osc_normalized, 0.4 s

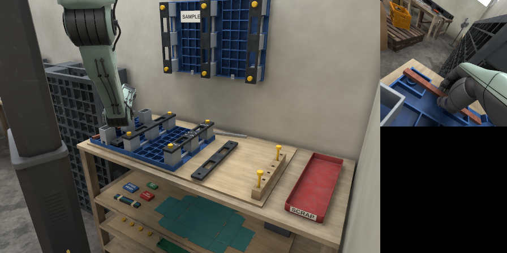R 262 598 842, -7 -3 -100, -37 93 0, 9, tips 19 42 148, 30 70 150, 8 70 149, -13 49 76. Base. Camera -136 -790 1447, 51 76 -40, 83 -56 -3

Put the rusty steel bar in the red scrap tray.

[0.001, -0.003, 0.164, 0.000, 0.000, 0.000, 1.00, -0.004, -0.024, 0.011, 0.002, 0.007, 0.005, -0.001, 0.006, 0.000, 0.000, 0.004, -0.025, 0.000, 0.000, 0.000]
